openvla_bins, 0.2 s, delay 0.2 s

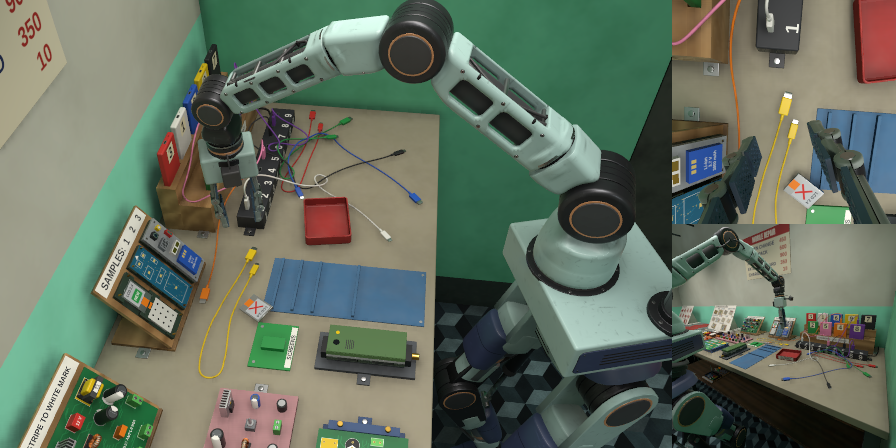R -187 -21 1287, 3 63 77, 98 -18 12, 51. Base. Camera 1044, 0 -71 -71

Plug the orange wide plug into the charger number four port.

136 167 121 124 102 91 99 128 128 128
